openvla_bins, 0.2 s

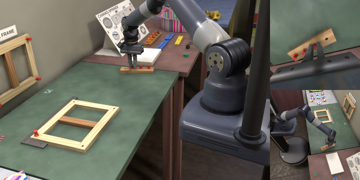R -11 -125 1468, 6 88 47, -93 -12 34, 13. Base. Camera 615, -5 -88 -47

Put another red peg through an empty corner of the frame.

127 121 124 128 128 128 0 128 128 128
